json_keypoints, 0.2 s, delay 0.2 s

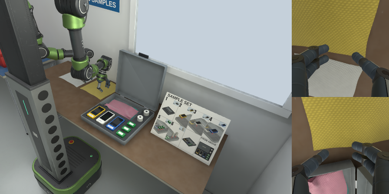R 382 -108 74, 18 0 -98, 98 -1 18, 45, tips 0 -32 146, 12 30 147, -12 31 147. L 386 87 74, 18 -1 -98, -98 2 -18, 45, tips 0 31 146, 12 -30 147, -12 -30 147. Base. Camera -579 -1056 982, 70 40 -59, 55 -83 9
{"right": {"points": [359.6, -107.8, 192.2, 349.8, -107.5, 68.3, 413.6, -108.4, 80.3], "thumb": [0.0, -31.5, 145.6], "index": [11.5, 30.4, 147.0], "middle": [-11.5, 30.6, 146.8]}, "left": {"points": [364.1, 87.6, 192.4, 353.9, 87.3, 68.5, 417.5, 86.2, 80.2], "thumb": [0.0, 31.5, 145.9], "index": [11.5, -30.4, 147.1], "middle": [-11.5, -30.2, 146.8]}, "base": [0.0, 0.0, 0.000]}

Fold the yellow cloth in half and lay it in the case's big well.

{"right": {"points": [409.1, -102.5, 165.7, 387.1, -100.9, 43.4, 451.6, -102.8, 48.9], "thumb": [0.0, -31.2, 145.6], "index": [11.5, 30.6, 146.9]}, "left": {"points": [416.1, 92.9, 165.9, 393.6, 93.7, 43.7, 457.9, 91.6, 48.9], "thumb": [0.0, 31.6, 145.9], "index": [11.5, -30.1, 147.1], "middle": [-11.5, -30.5, 146.8]}, "base": [0.0, -0.2, 0.000]}
